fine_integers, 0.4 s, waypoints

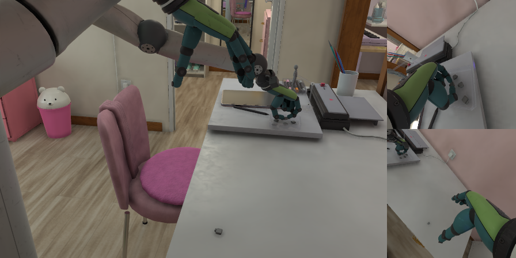R 554 0 1068, 0 0 -100, 93 38 0, 96, tips 15 -12 123, 21 106 124, 4 106 125, -13 107 122, -28 104 102. L 723 523 791, 6 3 -100, -91 -41 -7, 3, tips 18 -33 106, 18 -58 107, 6 -44 64, -10 -43 57, -22 -41 52. Camera 647 -549 1231, -20 89 -42, 98 22 1
55425,-1,106770,17544,26060,-5,9600,1493,-1201,12307,2112,10562,12425,394,10631,12533,-1256,10666,12164,-2816,10434,10224,72313,52286,79079,-25871,16705,-494,291,1774,-3340,10639,1833,-5843,10732,647,-4419,6437,-1044,-4260,5717,-2157,-4119,5209

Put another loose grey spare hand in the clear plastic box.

55434,-5,106776,17546,26062,3,9600,1492,-1200,12307,2112,10562,12425,393,10631,12533,-1256,10666,12164,-2816,10434,10224,72289,52318,78281,-25872,16688,-489,15,1818,-3640,10500,1881,-5448,10494,645,-4439,6505,-1064,-4289,5700,-2119,-4116,5202
